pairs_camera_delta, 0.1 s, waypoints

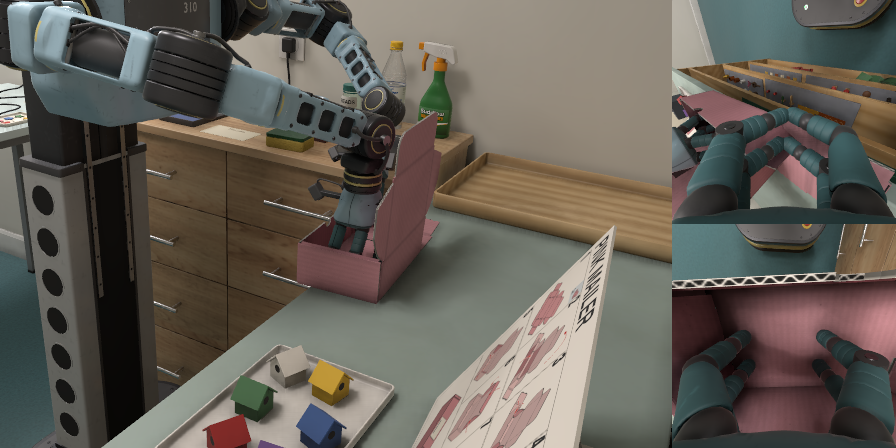R 33 67 1119, -5 92 38, 44 -32 84, 67, tips 19 -42 131, 19 42 131, -19 41 131, -19 -42 132. L 42 -24 1303, -24 94 -26, 33 33 88, 0, tips 19 9 127, 19 -2 125, -19 -5 127, -19 5 128. Base. Camera 1313, 5 -92 -39

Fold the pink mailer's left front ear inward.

R: position x=-2 y=+13 z=+3 rotation rx=-0.7 ry=+0.3 rz=+0.1 grip=+5 thumb thumb_x=+1 thumb_y=-2 thumb_z=+1 index index_x=+0 index_y=+1 index_z=+1 middle middle_x=+0 middle_y=-1 middle_z=+0 ring ring_x=+0 ring_y=+0 ring_z=+0 | L: position x=-10 y=+14 z=-46 rotation rx=+5.6 ry=-0.6 rz=+0.9 grip=+10 thumb thumb_x=+0 thumb_y=+7 thumb_z=+3 index index_x=+0 index_y=-9 index_z=+4 middle middle_x=+0 middle_y=-6 middle_z=+2 ring ring_x=+0 ring_y=+6 ring_z=+2 | base forward=+0 left=+1 turn_left=+0.0
